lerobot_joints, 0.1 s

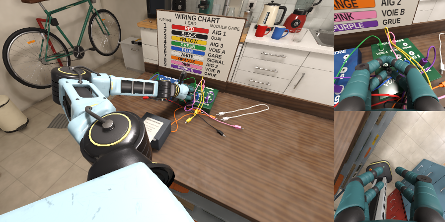R joints 116 72 -100 119 -76 99 -29, 395 -287 195, 0 0 -100, -23 -97 0, 25, tips 19 -20 131, 19 20 131, -19 20 131, -19 -20 131. L joints 95 113 -118 109 -160 20 -21, 443 607 70, 80 33 -50, 38 -92 0, 0, tips 19 -1 130, 19 -10 132, -19 -11 130, -19 10 130. Torso joints 677. Base. Head 66 44. Camera 83 74 532, 29 66 -69, 92 -40 0
{"right_j1.pos": 115.9, "right_j2.pos": 71.8, "right_j3.pos": -99.7, "right_j4.pos": 118.9, "right_j5.pos": -75.7, "right_j6.pos": 99.2, "right_j7.pos": -29.2, "right_grip.pos": 22, "right_thumb_x.pos": 18.5, "right_thumb_y.pos": -20.4, "right_thumb_z.pos": 130.9, "right_index_x.pos": 18.6, "right_index_y.pos": 20.3, "right_index_z.pos": 130.7, "right_middle_x.pos": -18.6, "right_middle_y.pos": 20.4, "right_middle_z.pos": 130.9, "right_ring_x.pos": -18.6, "right_ring_y.pos": -20.4, "right_ring_z.pos": 130.9, "left_j1.pos": 94.8, "left_j2.pos": 113.2, "left_j3.pos": -117.8, "left_j4.pos": 108.8, "left_j5.pos": -160.2, "left_j6.pos": 20.3, "left_j7.pos": -20.8, "left_grip.pos": 0, "left_thumb_x.pos": 18.9, "left_thumb_y.pos": -1.0, "left_thumb_z.pos": 129.9, "left_index_x.pos": 18.6, "left_index_y.pos": -10.0, "left_index_z.pos": 132.3, "left_middle_x.pos": -18.6, "left_middle_y.pos": -11.2, "left_middle_z.pos": 130.3, "left_ring_x.pos": -18.6, "left_ring_y.pos": 10.1, "left_ring_z.pos": 130.2, "t1.pos": 676.7, "forward.pos": 0.0, "left.pos": 0.0, "turn_left.pos": 0.0, "pan.pos": 66.2, "tilt.pos": 43.5}

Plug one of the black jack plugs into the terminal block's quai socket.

{"right_j1.pos": 115.9, "right_j2.pos": 71.2, "right_j3.pos": -99.6, "right_j4.pos": 118.5, "right_j5.pos": -75.6, "right_j6.pos": 99.2, "right_j7.pos": -29.1, "right_grip.pos": 22, "right_thumb_x.pos": 18.5, "right_thumb_y.pos": -20.9, "right_thumb_z.pos": 130.7, "right_index_x.pos": 18.6, "right_index_y.pos": 21.0, "right_index_z.pos": 130.5, "right_middle_x.pos": -18.6, "right_middle_y.pos": 20.8, "right_middle_z.pos": 130.8, "right_ring_x.pos": -18.6, "right_ring_y.pos": -20.9, "right_ring_z.pos": 130.8, "left_j1.pos": 96.2, "left_j2.pos": 111.7, "left_j3.pos": -120.1, "left_j4.pos": 106.9, "left_j5.pos": -161.3, "left_j6.pos": 19.8, "left_j7.pos": -19.4, "left_grip.pos": 0, "left_thumb_x.pos": 18.8, "left_thumb_y.pos": -23.6, "left_thumb_z.pos": 114.2, "left_index_x.pos": 18.6, "left_index_y.pos": 28.0, "left_index_z.pos": 104.3, "left_middle_x.pos": -18.6, "left_middle_y.pos": 22.6, "left_middle_z.pos": 107.5, "left_ring_x.pos": -18.6, "left_ring_y.pos": -22.4, "left_ring_z.pos": 107.3, "t1.pos": 676.0, "forward.pos": 0.0, "left.pos": 0.0, "turn_left.pos": 0.0, "pan.pos": 66.1, "tilt.pos": 43.5}
